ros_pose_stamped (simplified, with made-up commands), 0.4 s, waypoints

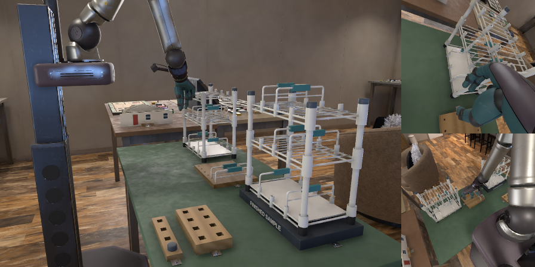R 434 9 285, 0 0 -100, 55 83 0, 37, tips 15 21 124, 24 73 125, 7 72 125, -10 40 66, -21 39 59. Base. Camera 83 -1282 481, 31 92 -23, 95 -32 -1
pose: {position: {x: 0.4336, y: 0.0095, z: 0.2849}, orientation: {x: 0.290, y: 0.957, z: 0.002, w: 0.001}}
gripper: {position: 0.0367}
thumb: {thumb_x: 0.0146, thumb_y: 0.0207, thumb_z: 0.1243}
index: {index_x: 0.0242, index_y: 0.0727, index_z: 0.1255}
middle: {middle_x: 0.0069, middle_y: 0.0722, middle_z: 0.1251}
ring: {ring_x: -0.0098, ring_y: 0.0401, ring_z: 0.0661}
little: {little_x: -0.0210, little_y: 0.0392, little_z: 0.0594}
base: {forward: 0.0000, left: 0.0000, turn_left: 0.000}

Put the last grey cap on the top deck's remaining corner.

pose: {position: {x: 0.3833, y: -0.1467, z: 0.2321}, orientation: {x: 0.472, y: 0.882, z: 0.000, w: -0.001}}
thumb: {thumb_x: 0.0148, thumb_y: 0.0208, thumb_z: 0.1243}
index: {index_x: 0.0242, index_y: 0.0728, index_z: 0.1255}
ring: {ring_x: -0.0098, ring_y: 0.0400, ring_z: 0.0656}
little: {little_x: -0.0214, little_y: 0.0392, little_z: 0.0587}
base: {forward: -0.0001, left: -0.0001, turn_left: 0.000}
